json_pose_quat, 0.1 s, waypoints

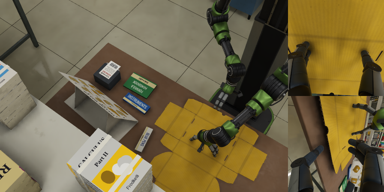R 351 -43 58, 78 4 -63, 63 3 78, 63, tips 0 -41 146, 12 39 146, -12 39 146. L 583 13 16, -5 1 -100, 6 -100 -1, 126, tips 0 75 145, 12 -74 147, -12 -73 147. Base. Camera 1323 248 1730, -40 -34 -85, -61 79 -3
{"right": {"position": [0.351, -0.043, 0.058], "rotation": [0.298, 0.621, 0.654, 0.313], "gripper": 0.063, "thumb": [0.000, -0.041, 0.146], "index": [0.012, 0.039, 0.146], "middle": [-0.012, 0.039, 0.146]}, "left": {"position": [0.583, 0.013, 0.016], "rotation": [0.005, -0.999, -0.028, 0.025], "gripper": 0.126, "thumb": [0.000, 0.075, 0.145], "index": [0.012, -0.074, 0.147], "middle": [-0.012, -0.073, 0.147]}, "base": [0.000, 0.000, 0.000]}

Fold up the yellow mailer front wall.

{"right": {"position": [0.350, -0.043, 0.052], "rotation": [0.294, 0.622, 0.656, 0.310], "thumb": [0.000, -0.041, 0.145], "index": [0.012, 0.039, 0.147], "middle": [-0.012, 0.039, 0.147]}, "left": {"position": [0.578, 0.015, 0.003], "rotation": [-0.002, -0.999, -0.024, 0.033], "gripper": 0.117, "thumb": [0.000, 0.073, 0.147], "index": [0.012, -0.063, 0.150], "middle": [-0.012, -0.073, 0.148]}}
